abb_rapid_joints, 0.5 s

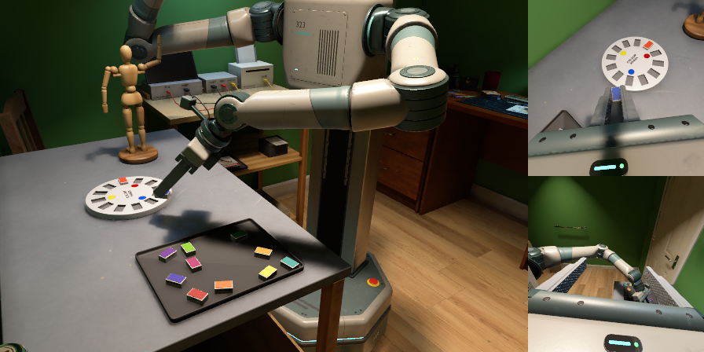R joints 69 49 -11 137 -72 67 25, 410 -117 530, 28 93 -22, 95 -31 -10, 128. L joints 80 30 -93 97 -107 41 10, 694 -22 79, 32 -59 -74, -87 -49 0, 19. Torso joints 695. Base. Camera 1177 674 495, -70 -58 -42, -64 77 1
T_ROB_R: MoveAbsJ [69.1,48.9,-11.0,137.2,-72.2,66.8,24.6], vmax, fine, tool0;
T_ROB_R: g_MoveTo 128.0;
T_ROB_L: MoveAbsJ [79.9,30.2,-93.3,97.1,-106.7,41.0,10.4], vmax, fine, tool0;
T_ROB_L: g_MoveTo 18.8;
Set_torso [694.7];
Set_base [0.0,0.0,0.0];

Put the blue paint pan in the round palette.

T_ROB_L: MoveAbsJ [76.9,21.9,-90.5,83.5,-84.1,43.5,-26.1], vmax, fine, tool0;
T_ROB_L: g_MoveTo 12.8;
